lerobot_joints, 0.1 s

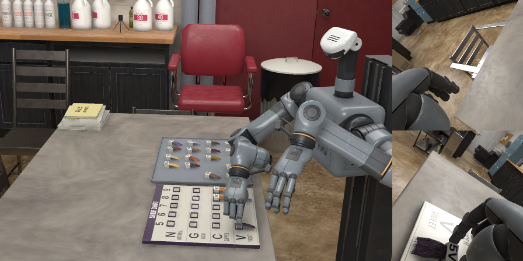R joints 49 19 -62 108 35 -63 28, 466 192 796, 5 15 -99, 49 86 16, 11, tips 16 26 123, 25 64 124, 6 44 72, -13 40 64. L joints -11 82 35 134 64 -105 72, 434 442 1003, 0 0 -100, -71 -70 0, 96, tips 17 13 122, 29 -106 123, 6 -107 125, -18 -107 121. Torso joints 507. Base. Camera 944 1600 1633, -22 -91 -34, -97 22 2
{"right_j1.pos": 49.0, "right_j2.pos": 18.6, "right_j3.pos": -61.7, "right_j4.pos": 108.4, "right_j5.pos": 35.4, "right_j6.pos": -62.8, "right_j7.pos": 28.1, "right_grip.pos": 11, "right_thumb_x.pos": 16.2, "right_thumb_y.pos": 26.4, "right_thumb_z.pos": 123.4, "right_index_x.pos": 25.1, "right_index_y.pos": 64.0, "right_index_z.pos": 123.8, "right_middle_x.pos": 5.6, "right_middle_y.pos": 43.6, "right_middle_z.pos": 71.9, "right_ring_x.pos": -13.2, "right_ring_y.pos": 40.2, "right_ring_z.pos": 63.5, "left_j1.pos": -11.2, "left_j2.pos": 82.3, "left_j3.pos": 35.0, "left_j4.pos": 133.8, "left_j5.pos": 63.6, "left_j6.pos": -104.5, "left_j7.pos": 71.6, "left_grip.pos": 100, "left_thumb_x.pos": 17.0, "left_thumb_y.pos": 12.7, "left_thumb_z.pos": 122.0, "left_index_x.pos": 29.1, "left_index_y.pos": -106.0, "left_index_z.pos": 123.5, "left_middle_x.pos": 5.6, "left_middle_y.pos": -106.9, "left_middle_z.pos": 124.6, "left_ring_x.pos": -18.0, "left_ring_y.pos": -107.0, "left_ring_z.pos": 121.0, "t1.pos": 507.5, "forward.pos": 0.0, "left.pos": 0.0, "turn_left.pos": 0.0}

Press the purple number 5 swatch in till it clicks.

{"right_j1.pos": 48.9, "right_j2.pos": 18.6, "right_j3.pos": -61.7, "right_j4.pos": 108.3, "right_j5.pos": 35.4, "right_j6.pos": -62.6, "right_j7.pos": 28.1, "right_grip.pos": 0, "right_thumb_x.pos": 17.2, "right_thumb_y.pos": 38.0, "right_thumb_z.pos": 120.4, "right_index_x.pos": 24.1, "right_index_y.pos": 56.2, "right_index_z.pos": 121.6, "right_middle_x.pos": 5.6, "right_middle_y.pos": 43.6, "right_middle_z.pos": 69.5, "right_ring_x.pos": -13.2, "right_ring_y.pos": 40.2, "right_ring_z.pos": 61.2, "left_j1.pos": -11.2, "left_j2.pos": 82.3, "left_j3.pos": 34.9, "left_j4.pos": 133.7, "left_j5.pos": 63.6, "left_j6.pos": -104.5, "left_j7.pos": 71.6, "left_grip.pos": 100, "left_thumb_x.pos": 17.0, "left_thumb_y.pos": 12.7, "left_thumb_z.pos": 122.0, "left_index_x.pos": 29.1, "left_index_y.pos": -106.0, "left_index_z.pos": 123.5, "left_middle_x.pos": 5.6, "left_middle_y.pos": -106.9, "left_middle_z.pos": 124.6, "left_ring_x.pos": -18.0, "left_ring_y.pos": -107.0, "left_ring_z.pos": 121.0, "t1.pos": 507.5, "forward.pos": 0.0, "left.pos": 0.0, "turn_left.pos": 0.0}
